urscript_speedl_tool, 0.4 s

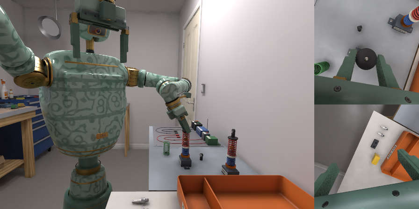R -140 -62 448, 0 100 0, 76 0 65, 110. L 139 211 777, 47 88 9, 21 -1 -98, 37. Base. Camera 1242, 0 13 99, 100 -3 0

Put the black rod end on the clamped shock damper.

speedl(in_tool([0.000, 0.000, 0.000, 0.00, 0.00, 0.00]), a=5) # right
rq_move(0) # right
speedl(in_tool([0.000, 0.001, 0.000, 0.01, 0.00, -0.01]), a=5) # left
rq_move(128) # left
set_base([0.000, 0.000, 0.000])
